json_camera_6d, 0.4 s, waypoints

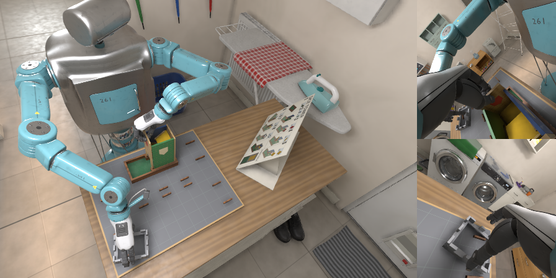R -264 355 797, -11 60 79, 19 79 -58, 96, tips 15 -12 123, 21 106 124, 4 106 126. L -236 -10 890, -15 60 78, 91 -23 35, 0, tips 16 -39 124, 22 -55 125, 6 -54 124. Base. Camera 1814, 12 -60 -79
{"right": {"position": [-0.264, 0.355, 0.797], "rotation": [0.975, -0.083, 0.204, 0.188, 0.794, -0.577], "gripper": 0.096, "thumb": [0.015, -0.012, 0.123], "index": [0.021, 0.106, 0.124], "middle": [0.004, 0.106, 0.126]}, "left": {"position": [-0.236, -0.010, 0.890], "rotation": [-0.389, -0.766, 0.511, 0.908, -0.226, 0.352], "gripper": 0.000, "thumb": [0.016, -0.039, 0.124], "index": [0.022, -0.055, 0.125], "middle": [0.006, -0.054, 0.124]}, "base": [0.000, 0.000, 0.000]}

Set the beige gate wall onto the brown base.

{"right": {"position": [-0.264, 0.355, 0.797], "rotation": [0.975, -0.083, 0.204, 0.188, 0.794, -0.577], "gripper": 0.096, "thumb": [0.015, -0.012, 0.124], "index": [0.021, 0.106, 0.124], "middle": [0.004, 0.106, 0.126]}, "left": {"position": [-0.237, -0.009, 0.889], "rotation": [-0.402, -0.769, 0.497, 0.904, -0.249, 0.347], "gripper": 0.000, "thumb": [0.017, -0.065, 0.112], "index": [0.020, -0.039, 0.118], "middle": [0.005, -0.043, 0.118]}, "base": [0.000, 0.000, 0.000]}
